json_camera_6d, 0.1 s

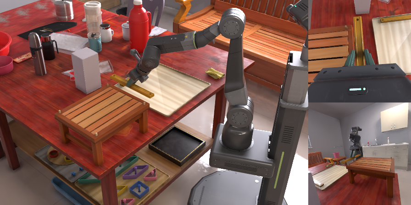R -109 -95 1873, -43 44 79, 67 -43 61, 29. Base. Camera 1201, -1 -82 -57
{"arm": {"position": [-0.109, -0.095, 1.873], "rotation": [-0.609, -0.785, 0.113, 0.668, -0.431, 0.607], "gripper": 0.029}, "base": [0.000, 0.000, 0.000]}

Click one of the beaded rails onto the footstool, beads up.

{"arm": {"position": [-0.110, -0.094, 1.871], "rotation": [-0.614, -0.781, 0.112, 0.662, -0.433, 0.611], "gripper": 0.018}, "base": [0.000, 0.000, 0.000]}
